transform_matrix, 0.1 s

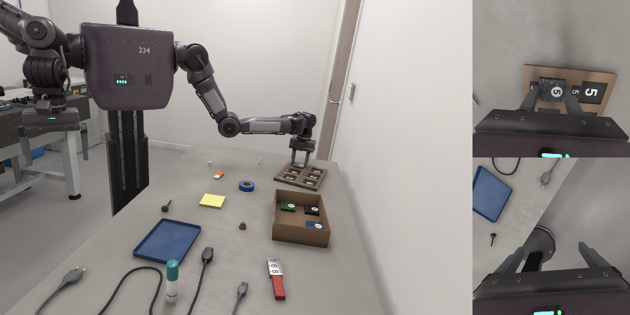R 376 -234 229, 0 0 -100, 0 -100 0, 110. L 215 715 28, -1 0 -100, 81 59 0, 49. Base. Camera 1181 -187 530, -81 47 -36, 47 88 8
right matrix: 1.000 -0.001 -0.002 0.376 -0.001 -1.000 -0.001 -0.234 -0.002 0.001 -1.000 0.229; gripper: 0.110
left matrix: -0.592 0.806 -0.006 0.215 0.806 0.592 0.000 0.715 0.004 -0.005 -1.000 0.028; gripper: 0.049
base: 0.000 0.000 0.000

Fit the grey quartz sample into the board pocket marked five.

right matrix: 1.000 -0.001 -0.002 0.376 -0.001 -1.000 0.000 -0.234 -0.002 0.000 -1.000 0.229
left matrix: -0.592 0.806 -0.003 0.214 0.806 0.592 0.005 0.715 0.006 0.001 -1.000 0.037; gripper: 0.039
